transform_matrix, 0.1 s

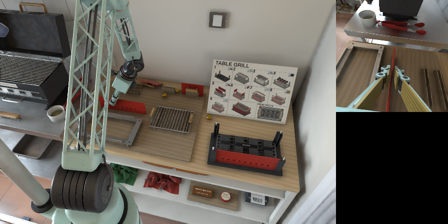R 617 349 82, -9 50 -86, 99 16 -1, 14. Base. Camera -176 -402 1054, 61 32 -72, 41 -91 -5
matrix: -0.134 0.986 -0.094 0.617 0.852 0.163 0.498 0.349 0.507 -0.013 -0.862 0.082; gripper: 0.014
base: 0.000 0.000 0.000

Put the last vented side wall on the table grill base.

matrix: -0.141 0.983 -0.118 0.618 0.898 0.177 0.403 0.340 0.417 -0.049 -0.908 0.083
